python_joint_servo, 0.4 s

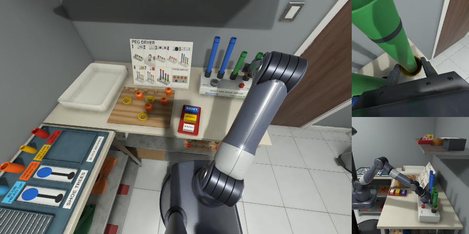R joints 28 52 60 0 18 0, 716 -344 136, 68 -36 -64, -46 -89 0, 56. Torso joints 480. Base. Head 0 56. Camera 13 152 643, 56 0 -83, 0 -100 0
arm.servo_j([0.482, 0.906, 1.047, -0.003, 0.312, 0.003])
arm.gripper.move(0.056)
torso.move(0.480)
base.move(0.000, 0.000, 0.000)
head.move(0.000, 0.978)

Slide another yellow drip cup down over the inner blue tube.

arm.servo_j([0.483, 0.907, 1.046, -0.003, 0.314, 0.003])
arm.gripper.move(0.072)
